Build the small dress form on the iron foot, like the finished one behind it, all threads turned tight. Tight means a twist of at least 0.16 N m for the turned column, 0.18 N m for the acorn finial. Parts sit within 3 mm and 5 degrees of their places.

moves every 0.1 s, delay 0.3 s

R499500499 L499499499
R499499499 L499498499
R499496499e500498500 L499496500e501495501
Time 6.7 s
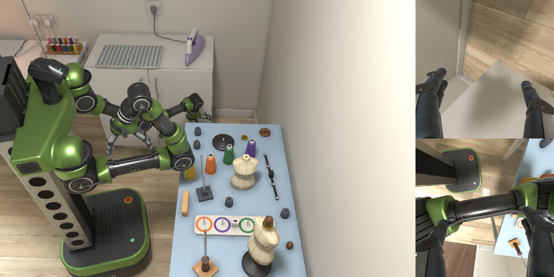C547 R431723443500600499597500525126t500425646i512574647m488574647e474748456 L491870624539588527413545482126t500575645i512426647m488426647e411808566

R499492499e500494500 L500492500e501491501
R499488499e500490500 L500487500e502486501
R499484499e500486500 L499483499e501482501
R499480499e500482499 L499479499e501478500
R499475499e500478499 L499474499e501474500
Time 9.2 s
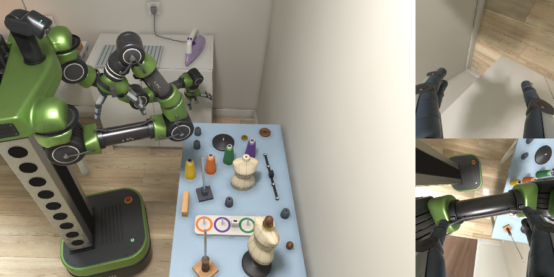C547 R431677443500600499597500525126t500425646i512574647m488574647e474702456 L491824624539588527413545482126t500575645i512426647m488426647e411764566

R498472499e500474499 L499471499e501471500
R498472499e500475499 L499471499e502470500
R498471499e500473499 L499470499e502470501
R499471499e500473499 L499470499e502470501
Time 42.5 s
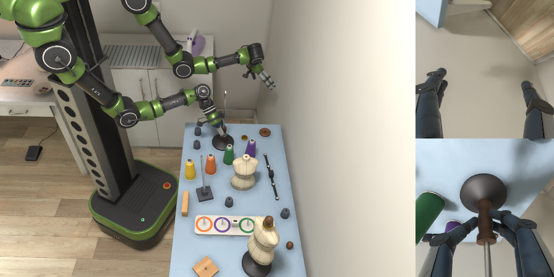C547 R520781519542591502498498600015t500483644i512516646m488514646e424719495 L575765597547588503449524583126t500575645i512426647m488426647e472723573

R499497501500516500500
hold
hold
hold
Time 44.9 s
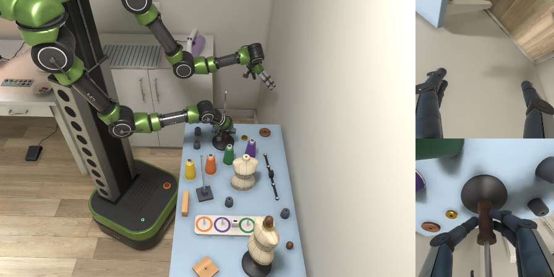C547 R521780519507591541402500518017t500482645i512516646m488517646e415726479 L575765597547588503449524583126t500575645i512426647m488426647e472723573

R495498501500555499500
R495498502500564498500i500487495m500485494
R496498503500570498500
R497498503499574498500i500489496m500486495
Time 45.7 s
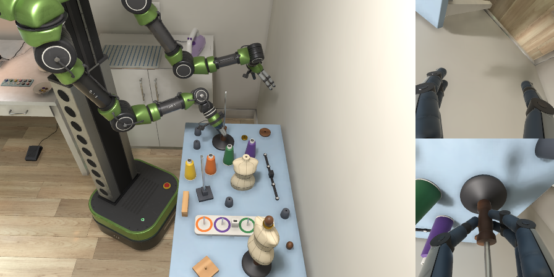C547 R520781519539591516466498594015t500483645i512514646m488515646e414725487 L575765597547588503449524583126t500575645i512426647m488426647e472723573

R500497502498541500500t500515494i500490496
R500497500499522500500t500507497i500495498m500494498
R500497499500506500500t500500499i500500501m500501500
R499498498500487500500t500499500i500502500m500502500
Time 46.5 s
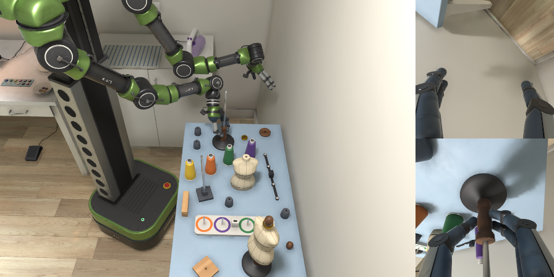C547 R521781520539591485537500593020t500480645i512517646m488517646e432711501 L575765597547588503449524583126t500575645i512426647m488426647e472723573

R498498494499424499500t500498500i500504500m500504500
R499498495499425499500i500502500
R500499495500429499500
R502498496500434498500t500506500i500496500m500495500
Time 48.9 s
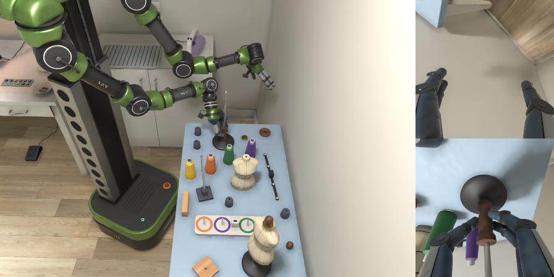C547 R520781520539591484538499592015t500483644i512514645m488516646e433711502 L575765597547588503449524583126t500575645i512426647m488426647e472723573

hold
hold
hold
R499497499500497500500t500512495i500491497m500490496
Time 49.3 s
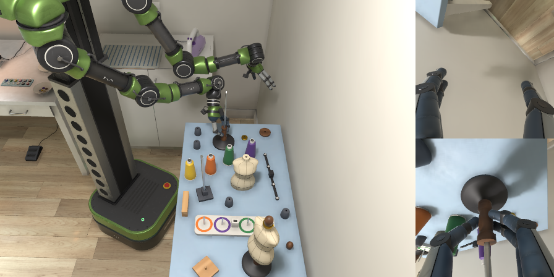C547 R520781520536591479550500586015t500483644i512515645m488516646e437707504 L575765597547588503449524583126t500575645i512426647m488426647e472723573

R499497498500491500500t500503499i500498499m500498499
R499498497500474500500t500499500i500501500m500501500
R499498496500457499500t500498500i500502500m500502500
R498498495500441499500t500497500i500503500m500503500
R498499494499431499500t500497500i500504500m500504500
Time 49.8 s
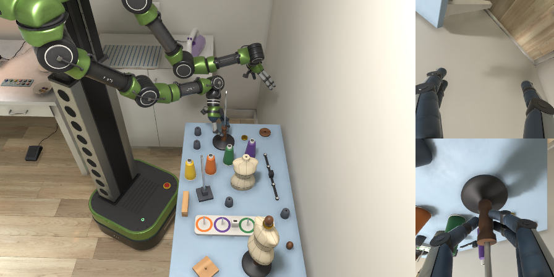C547 R520781520537591480548500588016t500483644i512515646m488517646e436708504 L575765597547588503449524583126t500575645i512426647m488426647e472723573

R498499494499426499500i500503500
R499499494499424499500t500498500i500504500m500503500
R500498495499427499500t500498500
R501498495500431499500t500500501i500499501m500499501
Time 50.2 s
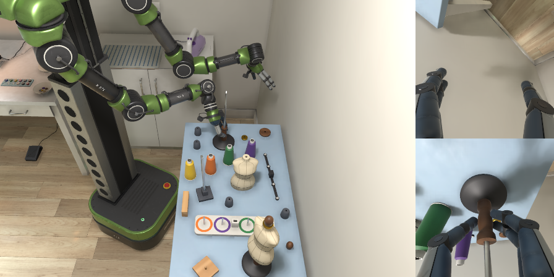C547 R521781519542591503497498600023t500479644i512519646m488520646e422720494 L575765597547588503449524583126t500575645i512426647m488426647e472723573

R502498496500437498500t500503501i500497501m500496501
R503498497501443498500i500496501
R503498497500456497500t500499500i500495500m500494500
R502498498500471498500t500501500i500499500m500498500
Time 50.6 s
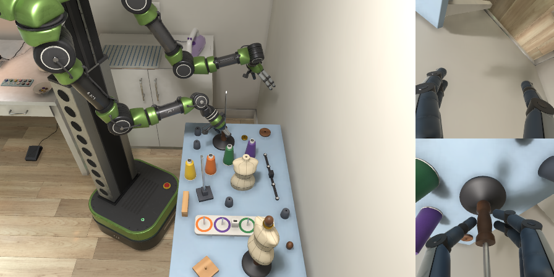C547 R521781519523591534421498561027t500477645i512521646m488522647e412727482 L575765597547588503449524583126t500575645i512426647m488426647e472723573

R500498499500486498500t500508498i500496498m500495498
R499499499500498499500t500516494i500490496m500490496
R497499500500515500500t500519492i500487495m500486494
R495499500500530500500i500489496m500486494
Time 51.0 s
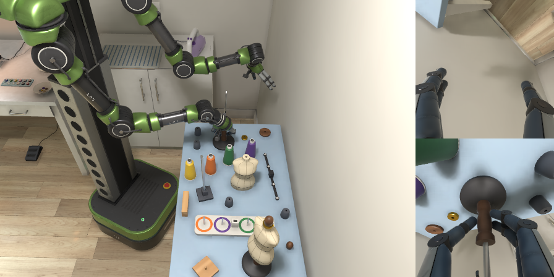C547 R521781519509591541403499522022t500478646i512517647m488517647e415726479 L575765597547588503449524583126t500575645i512426647m488426647e472723573

R494499501500545500500t500519492i500488496m500484494
R494499501500555499500m500485494
R495498502500564499500
R496498503500571498500
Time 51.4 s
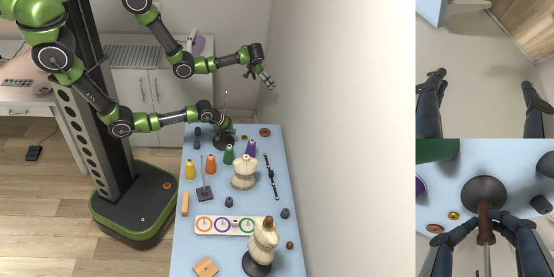C547 R521781519514591539406499535015t500482644i512514645m488516646e412727480 L575765597547588503449524583126t500575645i512426647m488426647e472723573

R497498503499575498500
R498498504499577498500
R499498504498576498500
R500498504498573499500
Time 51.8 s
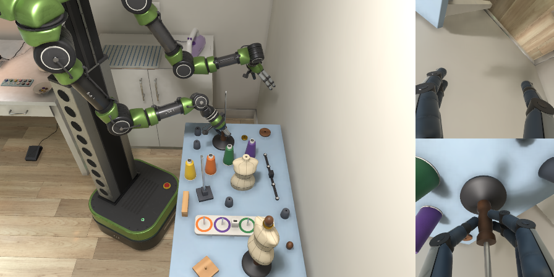C547 R520781519532591527439498580015t500482644i512513645m488515646e412726485 L575765597547588503449524583126t500575645i512426647m488426647e472723573

R500497502498559499500
R500497501498542500500t500518493m500486495
R500497499498522500500t500509497i500494498m500493498
R500497498499507500500t500499500i500499500m500499500
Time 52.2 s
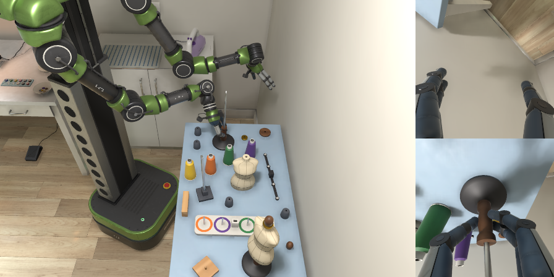C547 R520781520541591495515498599015t500482644i512514645m488515646e426717497 L575765597547588503449524583126t500575645i512426647m488426647e472723573

R499498497500487499500t500498500i500501500m500501500
R499498496500466499500t500497500i500503500m500503500
R498499495500447499500t500497500i500504500m500504500
R498499494499434500500t500497500i500504500m500504500
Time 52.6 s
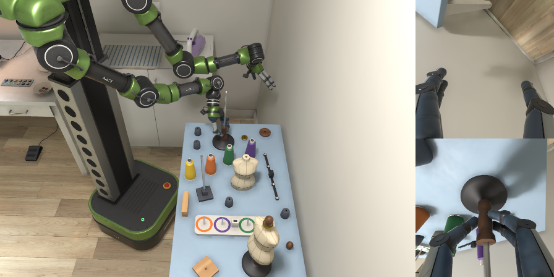C547 R520781520537591480548500588016t500481645i512514645m488516646e436708504 L575765597547588503449524583126t500575645i512426647m488426647e472723573

R498498493499428499500
R499498493499425499500i500504500m500503500
R499498494499426499500m500503500
R500498496499429499500t500499501i500503501
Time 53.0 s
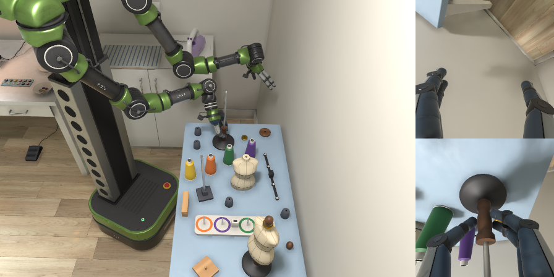C547 R521781520541591504495498600025t500477645i512519646m488520646e420722492 L575765597547588503449524583126t500575645i512426647m488426647e472723573

R502498496500434498500t500503501i500497501m500496500
R503498497501440498500i500497501
R503498497501451497500t500505500i500495500
R503498497501465497500t500501500i500495500m500495500
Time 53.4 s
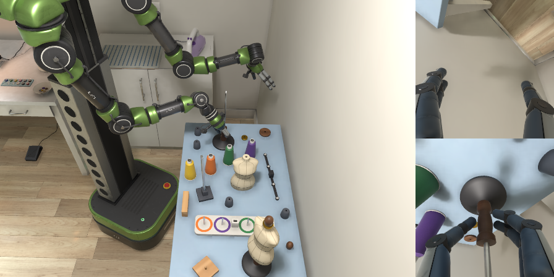C547 R520781519528591529432498573029t500476645i512522646m488523646e412726484 L575765597547588503449524583126t500575645i512426647m488426647e472723573

Rt500501499i500499500m500500501
R500498499500493499500t500506498i500497499m500497499
R498499500500508500500t500513495i500492497m500492497
R496499500500524500500t500509497i500494498m500493497
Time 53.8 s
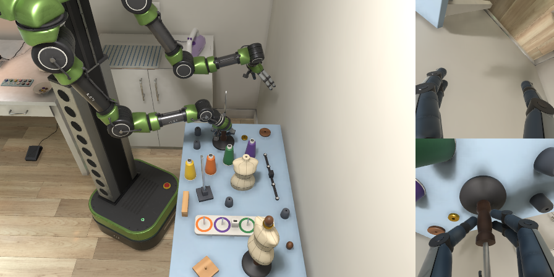C547 R521781519509591541402499522021t500479646i512517647m488518647e415726479 L575765597547588503449524583126t500575645i512426647m488426647e472723573

R495499501500539500500t500508497m500493497
R495499501500551500500t500510496i500495498m500491497
R495498502500560499500t500513495i500493497m500490496
R496498503499568499500t500516494i500492497m500488496
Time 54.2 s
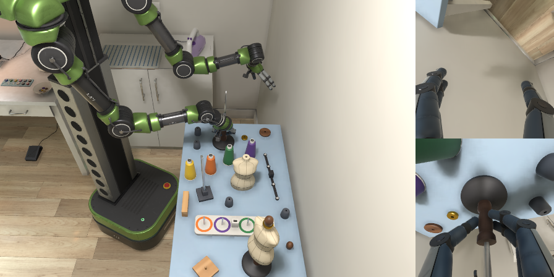C547 R521781519512591540405499531016t500482644i512514646m488517646e413727480 L575765597547588503449524583126t500575645i512426647m488426647e472723573

R497498503499573498500t500518493i500491497m500487495
R498498504499577498500t500519492i500490496m500486494
R499498504498577498500t500518492
R500497504498574499500
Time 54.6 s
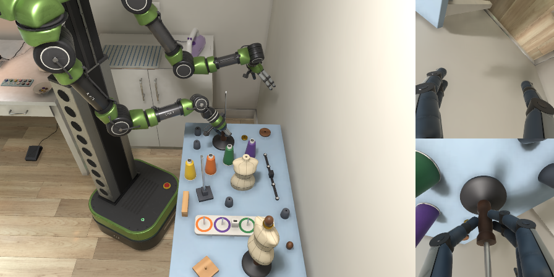C547 R521781519530591529434498575015t500482644i512513645m488517646e412726484 L575765597547588503449524583126t500575645i512426647m488426647e472723573

R501497503498566499500
R501497502498549499500
R500497500498531500500
R499497499499516500500
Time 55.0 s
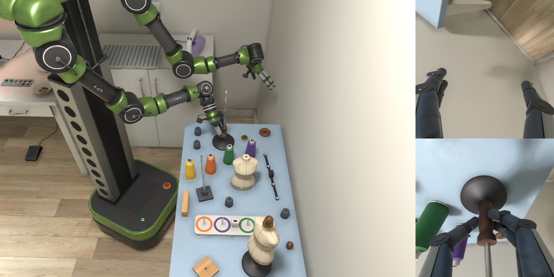C547 R520781520542591498508498600015t500483644i512514645m488517646e424718496 L575765597547588503449524583126t500575645i512426647m488426647e472723573

hold
hold
hold
hold
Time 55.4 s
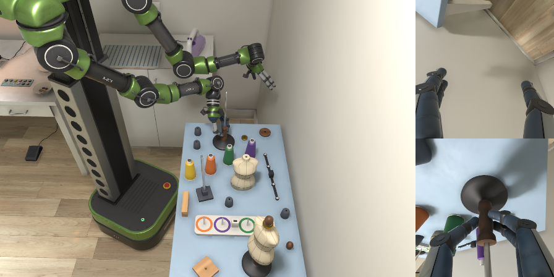C547 R521781520536591479550500587015t500483644i512514645m488517646e437707504 L575765597547588503449524583126t500575645i512426647m488426647e472723573

R500497499499497500500t500511495i500492497m500490496
R500497500499491500500t500503499i500498499m500497499
R500497499500474499500t500499500i500501500m500501500
R500498498500457499500t500498500i500503500m500502500
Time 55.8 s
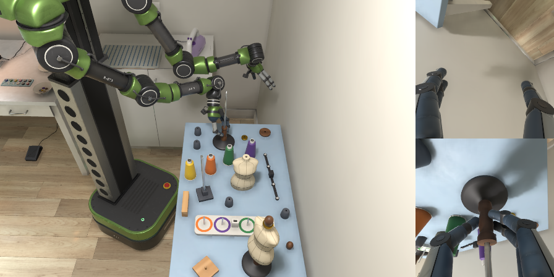C547 R520781520536591479550500586015t500483644i512515645m488517646e437707504 L575765597547588503449524583126t500575645i512426647m488426647e472723573

R500498496500441499500t500498500i500504500m500504500
R499498495499431500500t500498499i500504500m500504500
R499498494499426500500
R499498494499424499500
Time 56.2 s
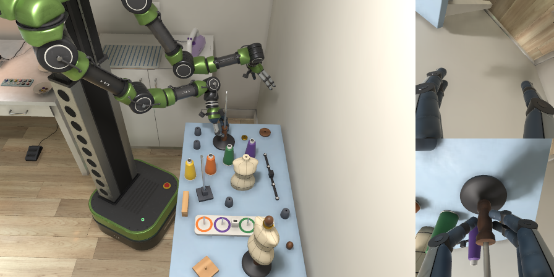C547 R521781520541591494516499599022t500479645i512517645m488520646e427716498 L575765596547588503449524583126t500575645i512426647m488426647e472723573

R500498494500427499500
R501498495500431498500t500496502i500500502m500499501
R502498496500437498500i500498502m500496501
R503498497500443497500i500497501
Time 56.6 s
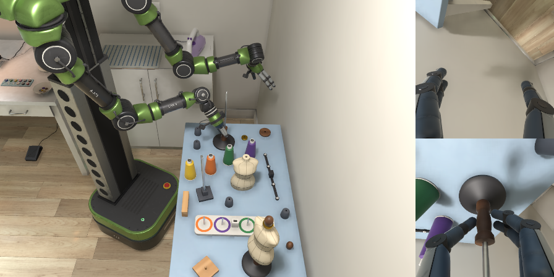C547 R521781520534591522449498586026t500478644i512520645m488522646e416724488 L575765597547588503449524583126t500575645i512426647m488426647e472723573

R503498497500456497500i500495500m500494500
R502498498501471498500t500503499i500498499m500498499
R501498498501486498500t500510498i500494498m500494498
R499499499500498499500t500505500i500499500m500497500
